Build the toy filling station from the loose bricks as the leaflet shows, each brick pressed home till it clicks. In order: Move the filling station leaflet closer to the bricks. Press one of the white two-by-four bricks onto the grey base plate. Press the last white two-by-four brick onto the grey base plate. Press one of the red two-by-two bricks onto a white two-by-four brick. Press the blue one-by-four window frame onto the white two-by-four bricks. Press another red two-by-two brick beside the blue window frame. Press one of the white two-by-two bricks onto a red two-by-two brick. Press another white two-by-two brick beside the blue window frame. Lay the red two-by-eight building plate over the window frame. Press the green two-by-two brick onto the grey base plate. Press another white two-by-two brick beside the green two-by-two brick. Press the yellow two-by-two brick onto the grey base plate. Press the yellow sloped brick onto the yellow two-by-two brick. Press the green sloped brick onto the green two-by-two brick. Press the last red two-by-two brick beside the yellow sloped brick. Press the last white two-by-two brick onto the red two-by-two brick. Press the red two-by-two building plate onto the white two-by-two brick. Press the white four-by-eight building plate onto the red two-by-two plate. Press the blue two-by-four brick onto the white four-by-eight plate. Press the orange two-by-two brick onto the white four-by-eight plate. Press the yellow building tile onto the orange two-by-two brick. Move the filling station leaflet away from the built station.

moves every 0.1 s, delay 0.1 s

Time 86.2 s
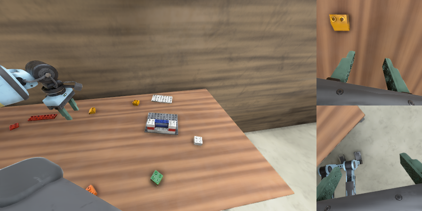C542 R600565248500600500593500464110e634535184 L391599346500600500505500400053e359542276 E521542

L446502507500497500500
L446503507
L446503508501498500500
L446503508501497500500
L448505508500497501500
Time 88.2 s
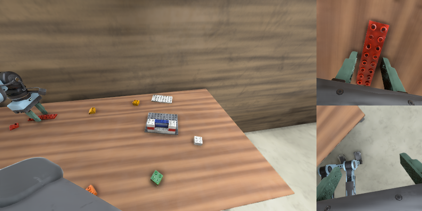C542 R600565248501600500593500464110e634535184 L342612352500600500512500401044e361544279 E521542

hold
L500500500500500500460
L500500500500500500460
L500500500500500500462
hold
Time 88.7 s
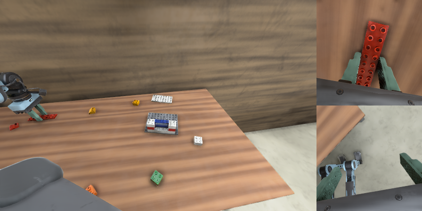C542 R600565248500600500593500464110e634535184 L342612352500600500512500401031e361544279 E521542

hold
hold
L502487500
L506475499500501500500
L521469497500502500500
L537471495500502500500
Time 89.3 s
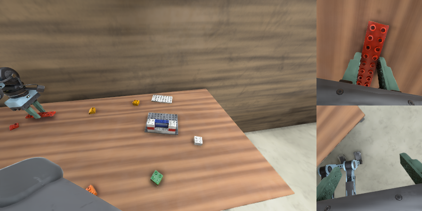C542 R600565248501600500593500464110e634535184 L344605352500600500511500401030e360543278 E521542

L547480494500502500500
L553489493499502500500
L555495492499502500500
L555497492499502500500
L555498493500502499500
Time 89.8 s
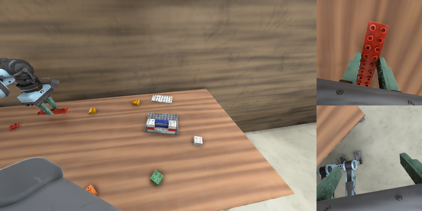C542 R600565248501600500593500464110e634535184 L371597348499600500507500400030e358542273 E521542

L556497493500502499500
L555497493499502500500
L555497493499503500500
L556497493
Re499500500 L556497493500502499500e513497521
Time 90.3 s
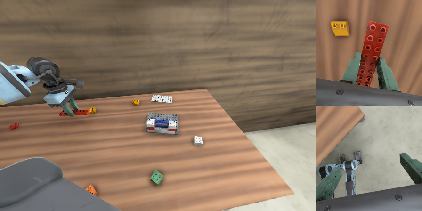C542 R600565248501600500593500464110e634535184 L401595344499600500503500400030e361542278 E521542

L556497493500502500500e515496524
L555497493500503500500e517495526
L554498492
L555496493500502500500
L556496493500502500500
